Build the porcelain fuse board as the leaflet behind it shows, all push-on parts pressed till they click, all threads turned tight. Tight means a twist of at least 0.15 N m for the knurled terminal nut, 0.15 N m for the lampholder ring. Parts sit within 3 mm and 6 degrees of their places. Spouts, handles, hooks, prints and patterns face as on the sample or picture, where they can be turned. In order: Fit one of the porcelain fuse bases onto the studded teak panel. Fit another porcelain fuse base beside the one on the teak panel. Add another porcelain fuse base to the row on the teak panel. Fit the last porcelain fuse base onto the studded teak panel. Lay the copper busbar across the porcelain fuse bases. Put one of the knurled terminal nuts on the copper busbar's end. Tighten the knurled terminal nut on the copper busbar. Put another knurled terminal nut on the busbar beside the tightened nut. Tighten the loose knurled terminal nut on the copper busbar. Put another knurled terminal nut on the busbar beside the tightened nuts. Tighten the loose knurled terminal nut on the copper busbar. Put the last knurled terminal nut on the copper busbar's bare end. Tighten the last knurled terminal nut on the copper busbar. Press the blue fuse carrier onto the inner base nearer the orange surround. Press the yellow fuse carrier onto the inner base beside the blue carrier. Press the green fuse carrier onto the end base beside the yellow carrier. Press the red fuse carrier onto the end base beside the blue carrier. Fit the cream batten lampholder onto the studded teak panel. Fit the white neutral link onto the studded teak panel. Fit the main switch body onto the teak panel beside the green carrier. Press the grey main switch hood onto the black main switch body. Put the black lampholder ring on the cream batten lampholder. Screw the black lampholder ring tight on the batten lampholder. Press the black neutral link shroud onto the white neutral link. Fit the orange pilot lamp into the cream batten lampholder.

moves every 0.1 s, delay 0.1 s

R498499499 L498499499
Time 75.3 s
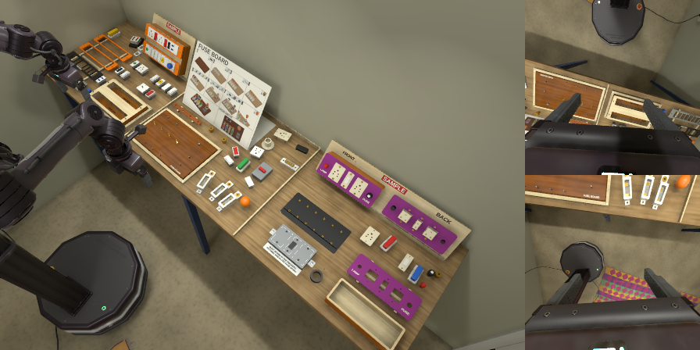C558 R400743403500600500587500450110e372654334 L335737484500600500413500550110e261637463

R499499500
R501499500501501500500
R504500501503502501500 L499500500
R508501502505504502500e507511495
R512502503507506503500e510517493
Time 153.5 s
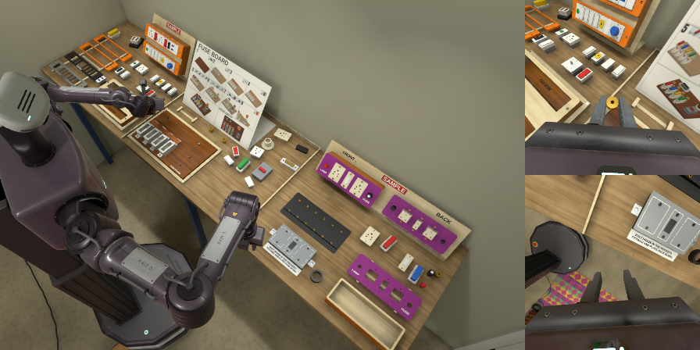C558 R488786362500600500598500481037e462694296 L385794527497565576600499505020e300744479

L491513468500480501500
L497516485500490501500
L498511495
hold
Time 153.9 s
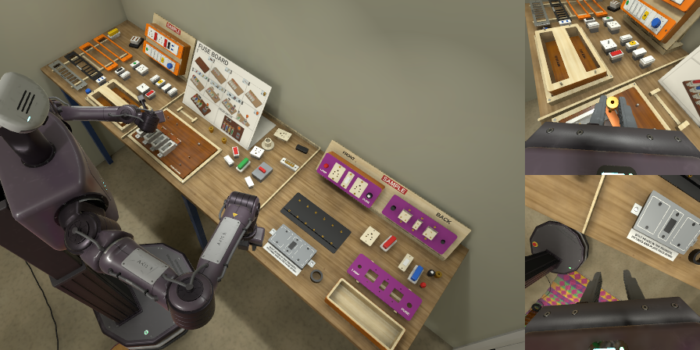C558 R488786361500600500598500481037e462694296 L381799516476564573595501531020e306751477

hold
hold
L500500499
L500502500500501499500
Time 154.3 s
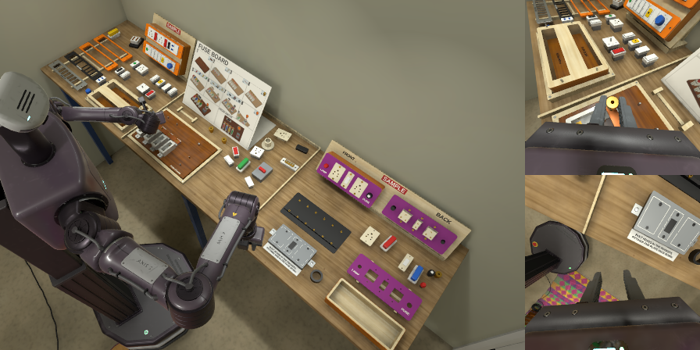C558 R488786361500600500598500481037e462694296 L381799516476564573595501531020e305751476

L499505500
L498507500
hold
L499501499
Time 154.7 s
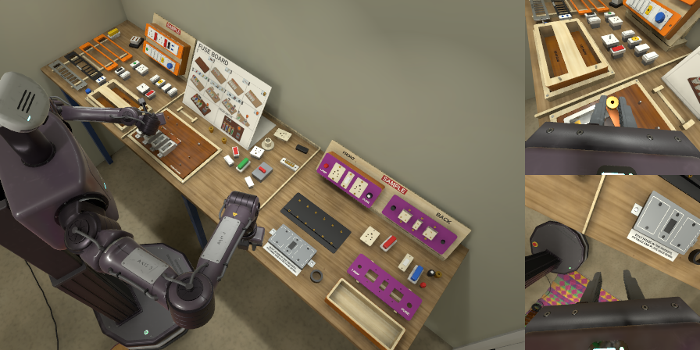C558 R488786361500600500598500481037e462694296 L381802516477564573595500530020e305750477

hold
hold
L499501500
L499502499
hold
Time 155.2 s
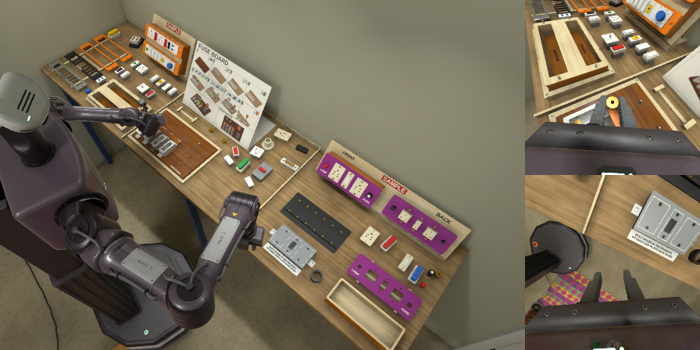C558 R488786361500600500598500481037e462694296 L381802516477564573595500530020e306750477

hold
L499500499500500500511
hold
hold
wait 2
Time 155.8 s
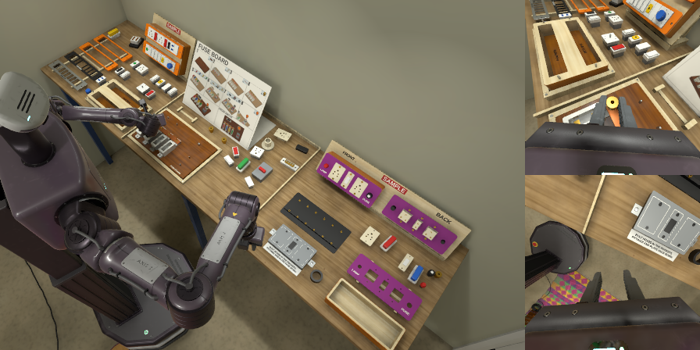C558 R488786361500600500598500481037e462694296 L381802515477564573595500530027e306750478

hold
hold
L499500500
hold
hold
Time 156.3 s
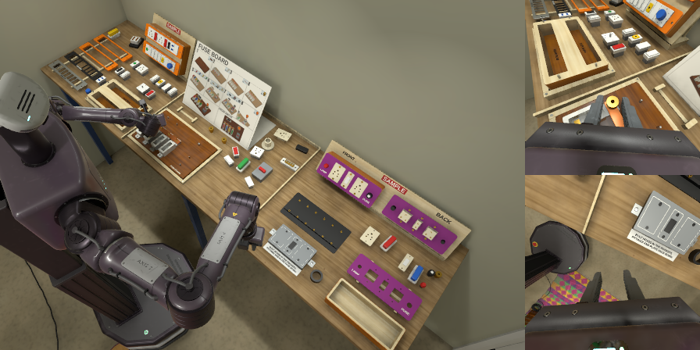C558 R488786361500600500598500481037e462694296 L381803515477564573595500530031e306750478

hold
hold
hold
L498499500
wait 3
L499492500
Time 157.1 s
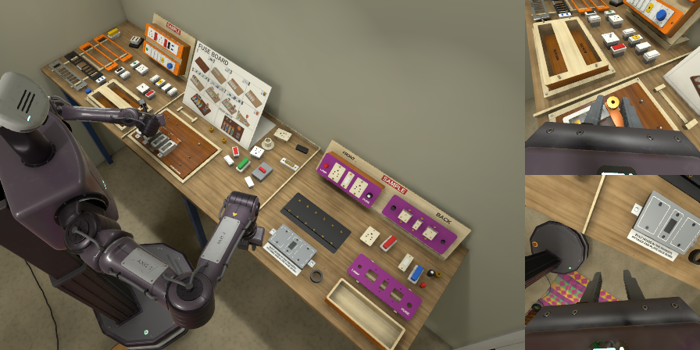C558 R488786361500600500598500481037e462694296 L381803515477564573595500530031e306750478

L499485500500502500500
L499488500498513499500
L499494500496525499500
L499497500495530500500
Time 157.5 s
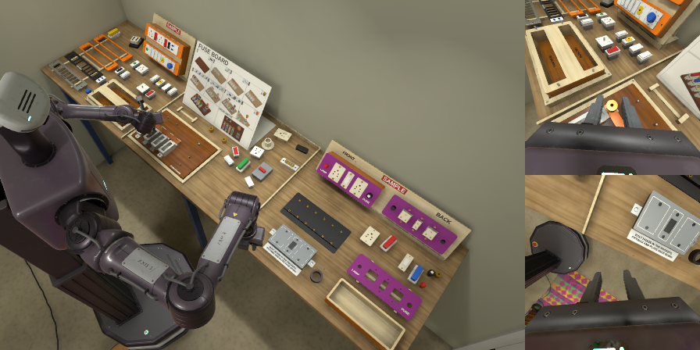C558 R488786361500600500598500481037e462694296 L381798516487566574599500517031e302748477

L499497499495530500500
L502498497493525500500
L503499497490513501500e490507488
L499500499488503503500e500553468
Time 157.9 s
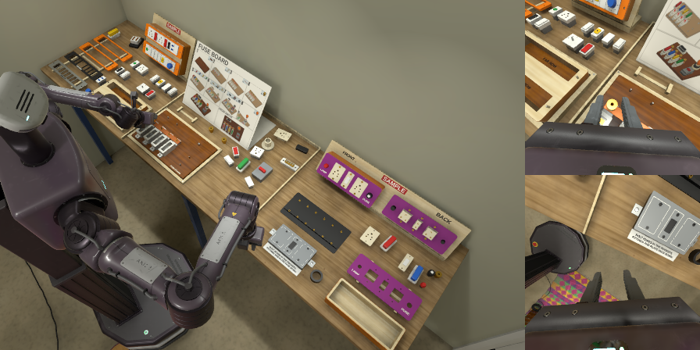C558 R488786362500600500598500481037e462694296 L382798515516574565597500477031e290729481

L496501500488499503500e515565465
L497501499490497502500e526554476
L503500498493497501500e529530497
L508500497494498500500e523485533
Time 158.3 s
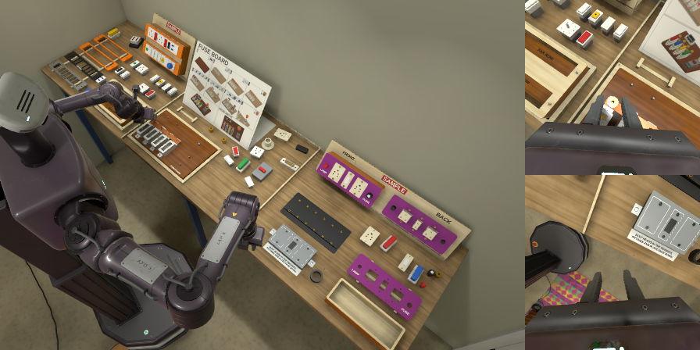C558 R488786361500600500598500481037e462694296 L382798515512584553598499479031e298749472

L500501500494495501500e515451552
L492501502494493502500e513451543
L492500501494494502500e512464528
L495500500494495502500e512476519
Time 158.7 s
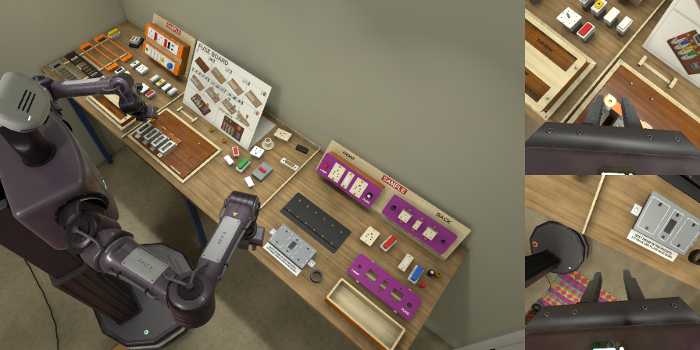C558 R488786362500600500598500481037e462694296 L381798515507588546599499487031e303731490

L498499500492494501500e514479515
L500500499489491500500e515478515
L500500499486489500500e515478514
L499499500485486500500e515480512
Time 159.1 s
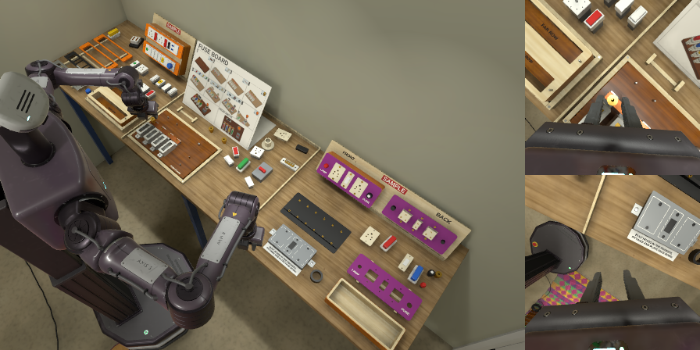C558 R488786361500600500598500481037e462694296 L381799515500595532600499500031e309721496

L499499500484480498500e514484509
L499499499484474497500e510490506
L499500498485470496500e508493504
L500500498488472496500
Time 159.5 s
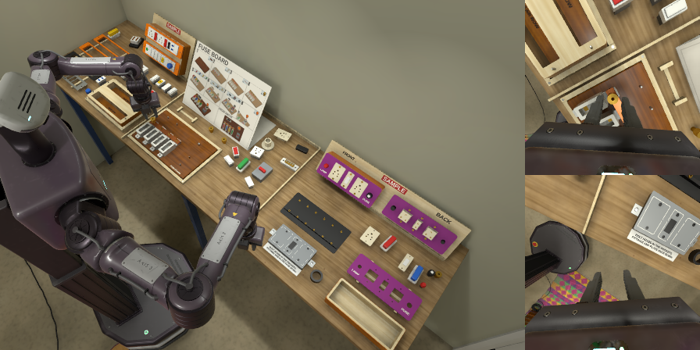C558 R488786362500600500598500481037e462694296 L381799515497600509593500537031e312715499

L500499500492479496500
L500500500495487497500
L500500499498494498500
hold
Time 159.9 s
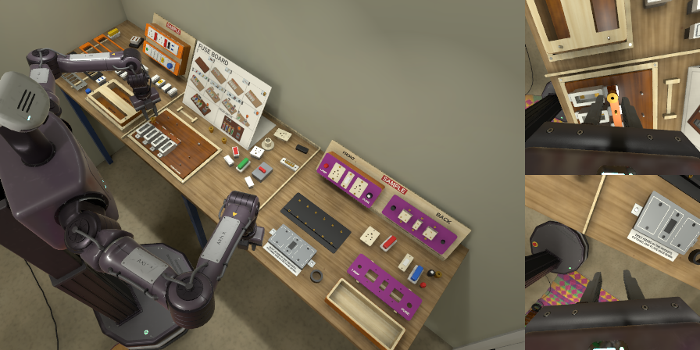C558 R488786362500600500598500481037e462694296 L381799515500600500582500557031e311714499

hold
hold
L499499500500488500500
L499500500500475501500
L499500499500465501500
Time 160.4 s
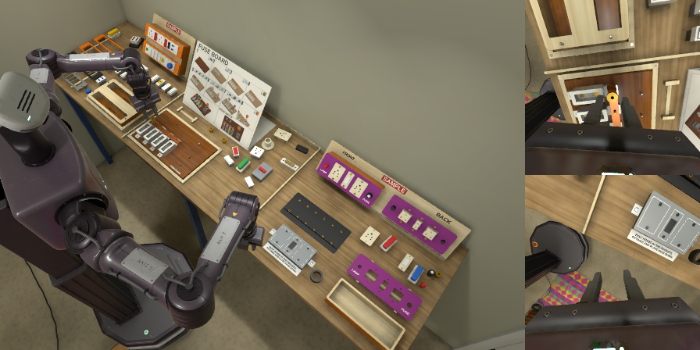C558 R488786362500600500598500481037e462694296 L381799515500600500574500567031e312714499

L499500498500458500500
L499500498501455500500
L499500499501455500500
L500500499500455500500
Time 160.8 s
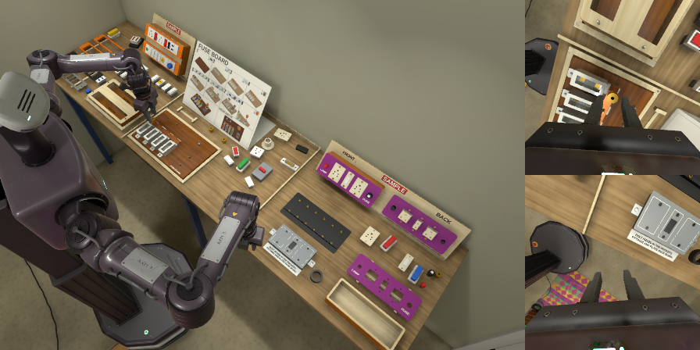C558 R488786362500600500598500481037e462694296 L381799515500600500521500598031e312715499

L500500500500454500500e503500501
L500500500500454500500
L499500499500454500500
L499500498500455500500
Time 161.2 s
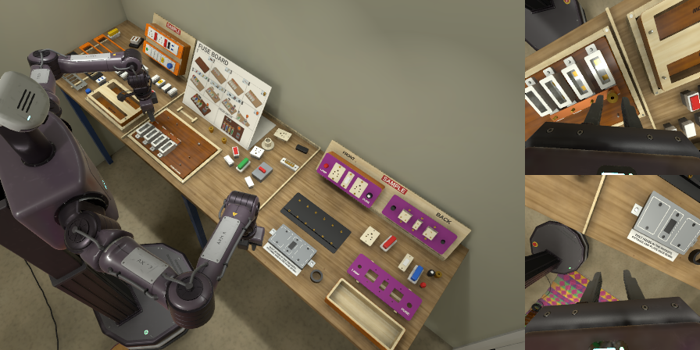C558 R488786362500600500598500481037e462693296 L381799515499600500454500589031e312715499

L499500499500456499500e502498501
L499500499500459499500
L499500499500464500500
L499507499500477500500
